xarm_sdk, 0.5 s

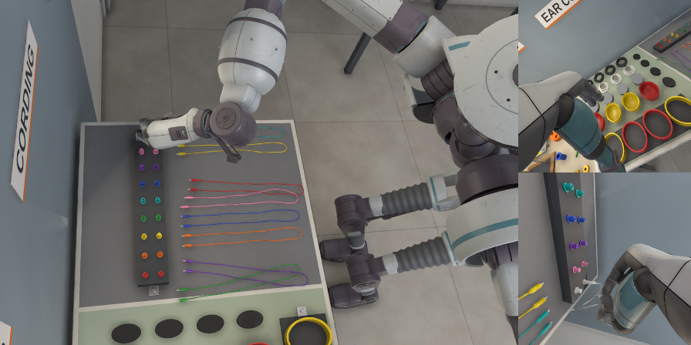R 811 -198 85, 31 -73 -61, 92 39 0, 0, tips 24 47 134, 27 67 136, 9 55 79. L 435 518 252, 0 0 -100, -100 0 0, 119, tips 21 14 152, 30 -130 154, 6 -130 154. Base. Camera 805 437 1068, -22 -44 -87, -98 11 19
right.set_servo_cartesian([811.0, -197.6, 84.5, 180.0, 52.4, 113.1])
right.set_gripper_position(0)
right.move_thumb(23.9, 46.6, 133.7)
right.move_index(27.3, 67.2, 136.4)
right.move_middle(8.7, 55.5, 78.6)
left.set_servo_cartesian([435.1, 518.3, 252.4, 180.0, 0.0, -90.0])
left.set_gripper_position(850)
left.move_thumb(21.4, 13.6, 151.9)
left.move_index(29.9, -129.6, 153.6)
left.move_middle(5.8, -130.1, 154.5)
base.move(0.0, 0.0, 0.0)

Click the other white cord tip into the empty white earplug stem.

right.set_servo_cartesian([811.0, -194.9, 61.0, 180.3, 57.9, 115.9])
right.set_gripper_position(4)
right.move_thumb(24.9, 50.5, 131.6)
right.move_index(28.3, 63.2, 133.3)
right.move_middle(8.7, 55.5, 79.6)
left.set_servo_cartesian([435.1, 517.8, 252.4, 180.0, 0.0, -90.0])
base.move(-0.1, -0.1, 0.0)
